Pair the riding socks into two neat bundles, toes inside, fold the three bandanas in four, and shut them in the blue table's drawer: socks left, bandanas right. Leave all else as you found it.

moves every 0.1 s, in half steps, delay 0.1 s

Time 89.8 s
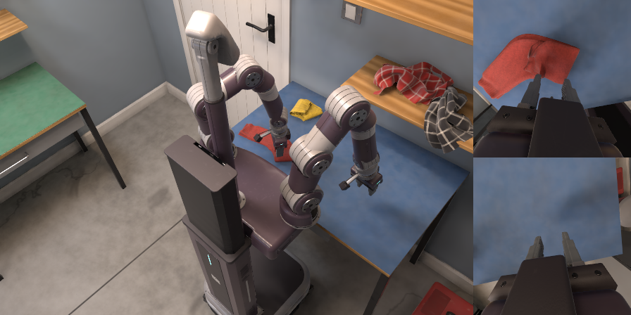C550 R590797451520596520566502425040e554677429 L515818520498599517513517402044e490698499

R535486464500490496500 L511508482500508500500
R523490475500494496500 L505506488500506500500
R512494489 L503502494
R505496497499500498500
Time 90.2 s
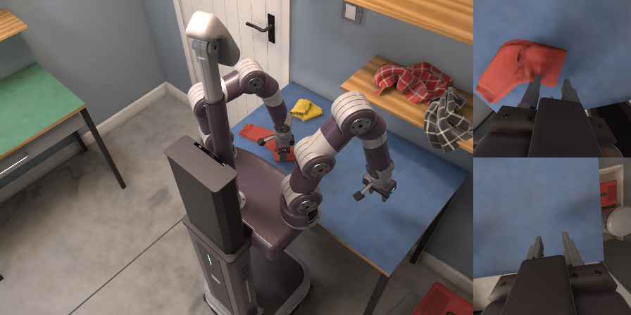C550 R596795444521595522571501429040e554677425 L517819517498598517508517402044e491700497

R500498500
hold
hold
hold
R498498501 L497500502
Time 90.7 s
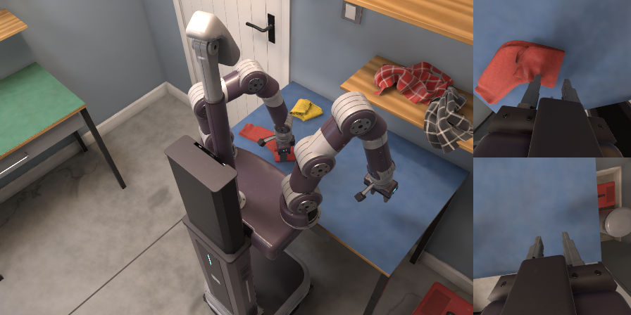C550 R597794444522595522571500429040e555677425 L517819517498599517508517402044e491700497

hold
R497498502
hold
hold
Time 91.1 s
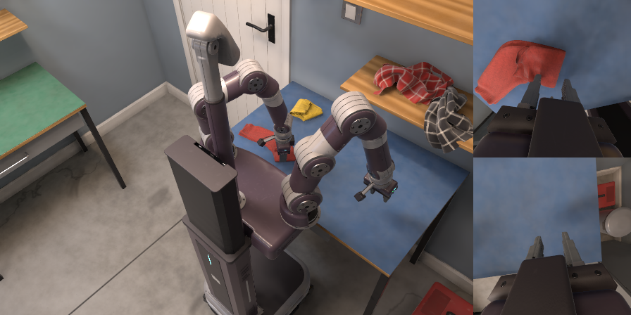C550 R596794444522595522571500429040e554677425 L517820517498599517508517402044e491700497

hold
L498504501
L498510501502502499500
L498516501
L498518501
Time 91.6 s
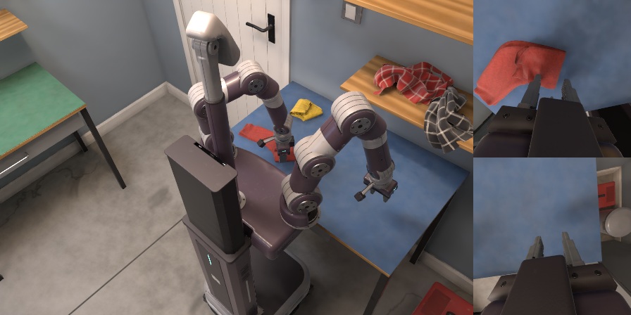C550 R596794444522595522571500429040e554677425 L517822517499598518507518402044e492702497

L498518504
L498516504
L498512501
L498508501
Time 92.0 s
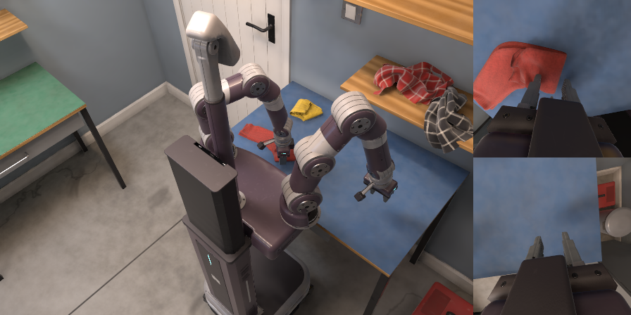C550 R596794444522595522571500429040e554677425 L517826518499598518507518402044e493705498

hold
hold
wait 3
L500502500
L498506501
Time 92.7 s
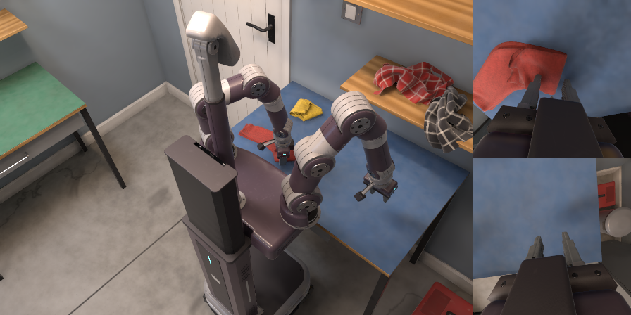C550 R596794444522595522571500429040e554677425 L517826518499598518507518402044e493706498

L498506501
L498506501
L498506501
L498504501
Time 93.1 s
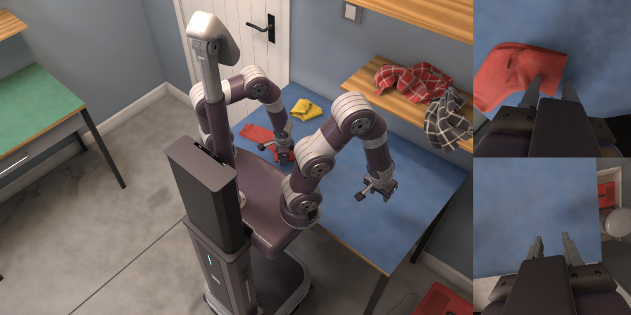C550 R596794444522595522571500429040e554677425 L517828518499598518507518402044e494707499

L498506501
hold
hold
L498504501
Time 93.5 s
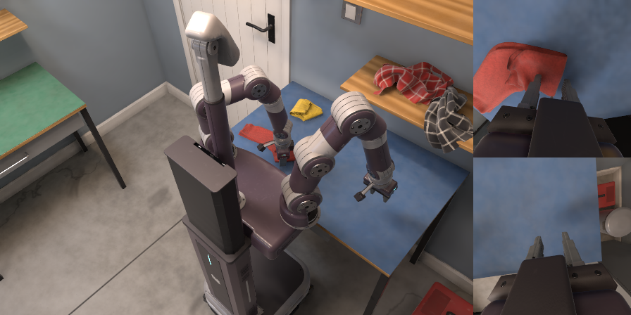C550 R596794444522595522571500429040e554677425 L517828518499598517507517402043e494707499

hold
L498504504502500499493
L499506505
L498506508500500500485
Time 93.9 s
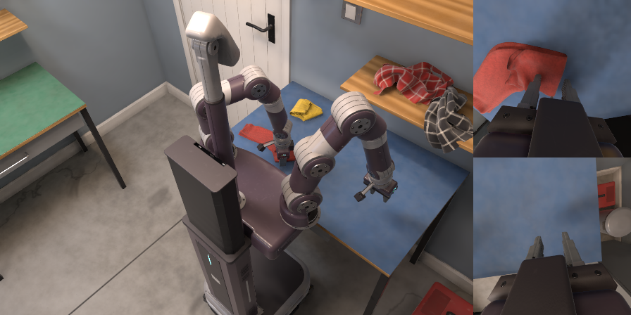C550 R596794444522595522571500429040e554677425 L517828518499598518507518402037e494707499

L497504511
L499502510501500502490
L499504510501500502490
L498506508500500500493
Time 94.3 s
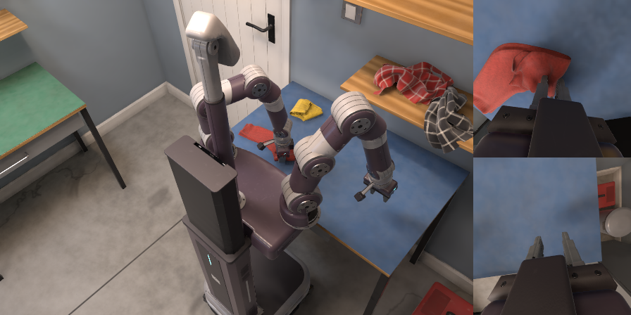C550 R596794444522595522571500429040e554677425 L517828520498598518507518402019e494707500

R500498500 L499504510
L498506508500500500493
L499506510500500500495
L498506508
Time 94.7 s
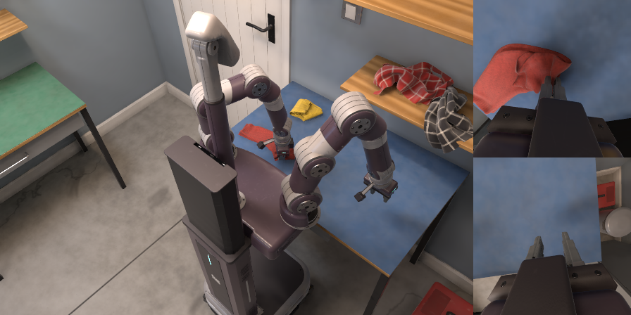C550 R596794444522595522571500429040e554677425 L517828521499598518508518402008e494707501

L499506510
L499504510
hold
hold
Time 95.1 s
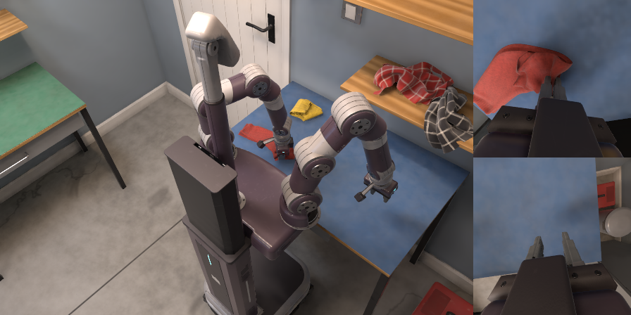C550 R596794443522595522571500429040e554677425 L517828522499598518507518402008e494707501

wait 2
L498496508500496496500
L495488512499490491500
L495478515497486488500
L496468516497482483500
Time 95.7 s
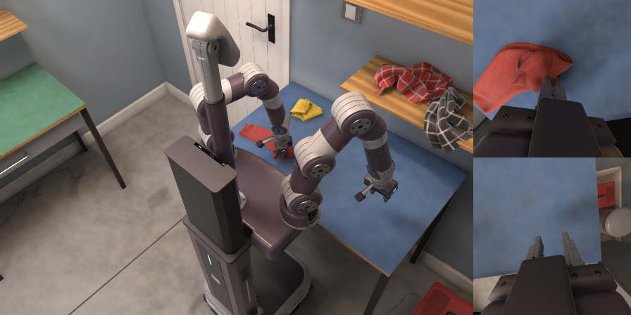C550 R597794444522595522571500429040e554677425 L516826523502599517513516402008e491705502

L496464521499480482500
L494466522499480482500
L493468525499480482500
L494470529499480482500
